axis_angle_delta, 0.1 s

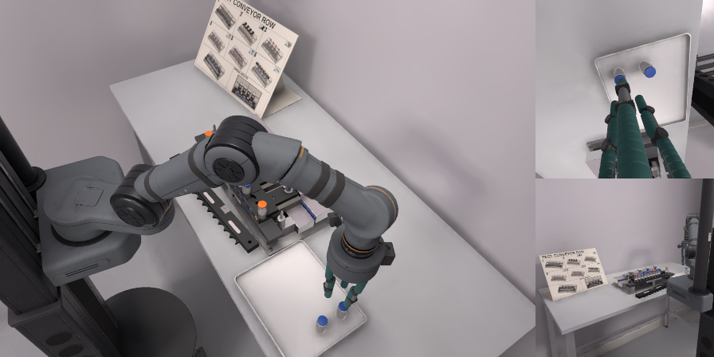R 525 -361 915, -1 1 -100, -79 -61 0, 36. Base. Camera 209 -660 1746, 27 60 -75, 92 -40 1

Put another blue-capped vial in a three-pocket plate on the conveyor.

position: 0.5 -1.5 -1.5; rotation: -0.70 -0.71 0.00 0.9
base: 0.0 0.0 0.0
